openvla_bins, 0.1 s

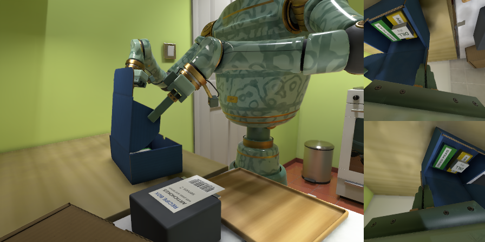R -204 -61 778, -26 94 -20, 88 15 -46, 2. L -70 -12 565, -71 70 9, 1 13 -99, 2. Base. Camera 279, -3 -98 -20

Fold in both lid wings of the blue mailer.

131 129 127 125 141 132 1 129 128 132 127 113 130 0 128 128 128
